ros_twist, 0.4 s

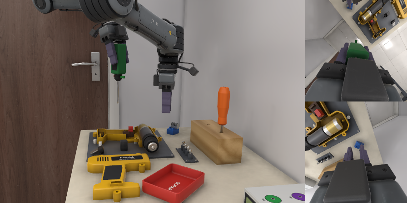R 348 55 86, 0 0 -100, 30 96 0, 24. L 197 172 240, 20 -26 -95, -76 -65 1, 46. Base. Camera 126 -878 297, 18 96 -19, 98 -18 2

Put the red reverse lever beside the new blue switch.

right_twist: {linear: {x: -0.062, y: -0.022, z: 0.001}, angular: {x: 0.00, y: 0.01, z: -1.41}}
right_gripper: {position: 0.024}
left_twist: {linear: {x: 0.000, y: 0.000, z: 0.000}, angular: {x: 0.00, y: 0.00, z: 0.00}}
left_gripper: {position: 0.037}
cmd_vel: {linear: {x: 0.000, y: 0.000}, angular: {z: 0.000}}
